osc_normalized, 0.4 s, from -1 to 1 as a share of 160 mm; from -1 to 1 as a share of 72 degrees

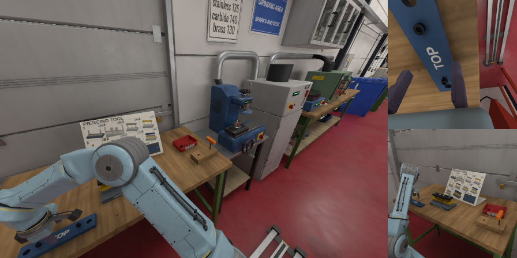R 448 410 55, 1 1 -100, -100 1 -1, 66. Base. Camera 16 134 585, 73 -49 -48, -56 -83 0

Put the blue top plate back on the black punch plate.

[0.005, -0.004, -0.120, 0.000, 0.000, 0.006, -0.74, 0.000, 0.000, 0.000]
